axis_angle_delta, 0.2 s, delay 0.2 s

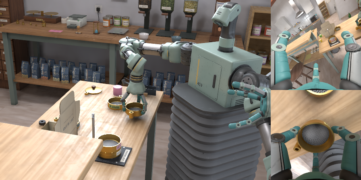R 323 -251 51, 0 0 -100, -98 22 0, 93, tips 0 -55 147, 48 27 147, -47 26 146. L 268 338 345, 80 -60 -7, -60 -80 -4, 142, tips 0 82 147, 71 -41 147, -71 -41 147. Base. Camera 1004 1058 801, -42 -81 -40, -90 44 4

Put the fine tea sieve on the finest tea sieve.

right position: 6.3 6.3 8.0; rotation: 0.01 0.03 -1.00 21.7; gripper: 7.8; thumb: 0.0 1.5 -0.1; index: -2.1 -1.1 -0.3; middle: 2.2 -1.1 -0.3
left position: 0.1 0.1 0.0
base: 0.0 0.0 0.0
